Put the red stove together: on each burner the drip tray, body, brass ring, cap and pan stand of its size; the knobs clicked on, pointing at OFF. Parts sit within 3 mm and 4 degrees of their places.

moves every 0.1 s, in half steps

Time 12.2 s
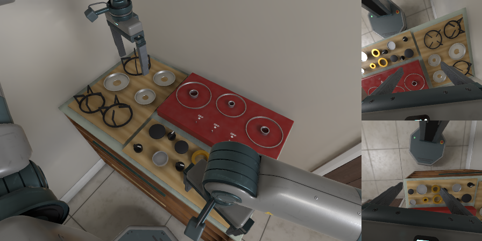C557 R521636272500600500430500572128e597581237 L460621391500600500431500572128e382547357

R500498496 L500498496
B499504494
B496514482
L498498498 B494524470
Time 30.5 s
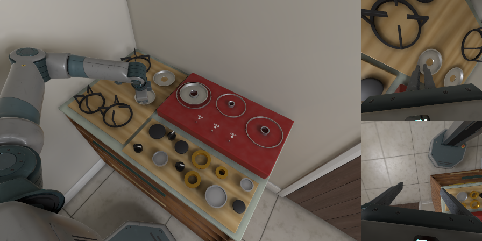C557 R569636208500600500436500577128e586592129 L458694410495595532483468593012e379611376

L499502492
L499506488
L500510484
L500510486
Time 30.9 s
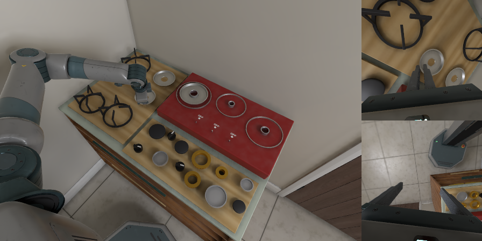C557 R569636208500600500436500577128e586592129 L458696408495595532483468593012e379611375

L499520494
L498530502
L495536508500500502500
L497534510
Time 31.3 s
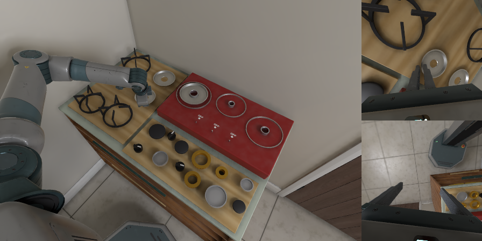C557 R569636208500600500436500577128e586592129 L457701409494595531484468593012e380613375

L499522508
hold
L498502500
hold
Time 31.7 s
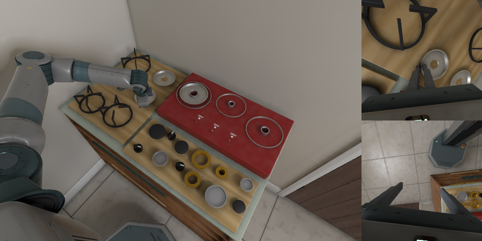C557 R569636208500600500436500577128e586592129 L457703410494595531484468593012e381614376

L498498498500500498488
hold
L498498498500500500500
hold
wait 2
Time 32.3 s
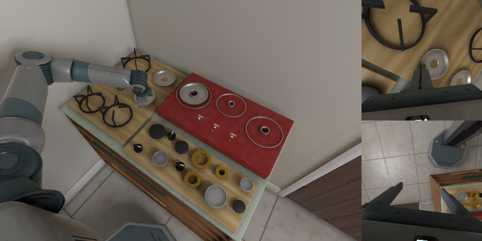C557 R569636208500600500436500577128e586592129 L457703410494595531484468593005e381614376

L502482498502502500500
L506462499502504500500
L523432494500512500500
L541410490500518500500
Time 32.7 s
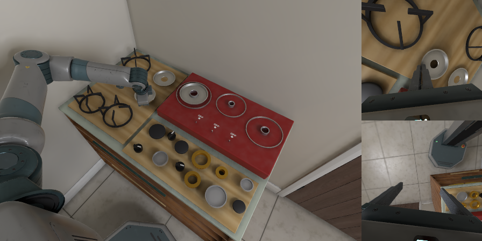C557 R569636208500600499436500577128e586592129 L458698409495595532486468594005e380613376

L572406484500524500500
L595414476500528500500
L614434472500528500500
L626448471500528500500
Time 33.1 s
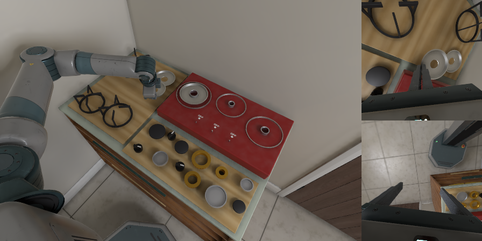C557 R569636208500600500436500577128e586592129 L473684406500595532501468595005e389612379

L632464470500528500500e608510522
L634474468502528498500e613506518
L634484466502528498500e613508512
L634488466502530498500
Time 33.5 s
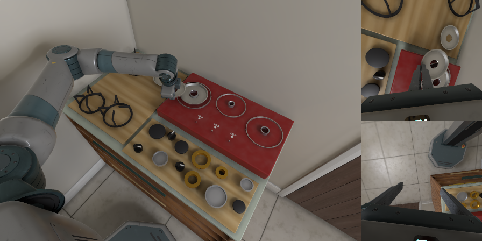C557 R569636208500600499436500577128e586592129 L496679401505595532517468593005e407613382

L634492468500528500500
L634496468500528500500
L634498468500528498500
L634498466502528498500
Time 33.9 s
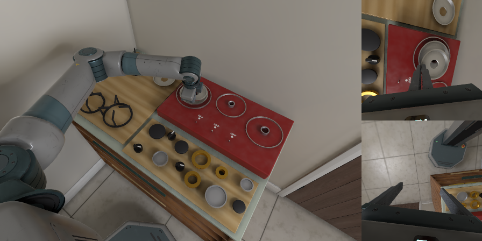C557 R569636208500600500436500577128e586592129 L520678396510595530533469589005e428615382

L634498466502528498500
L634498466502528498500
L630496468500528498500
L622498471500526498500
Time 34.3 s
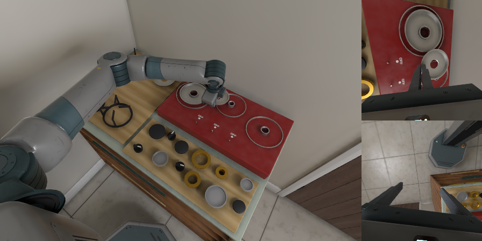C557 R569636208500600500436500577128e586592129 L541679391514595528545468583005e448617378

L593502478500520498500e582498471
L562508485502512498500e555500478
L531510491502506498500
L513508495
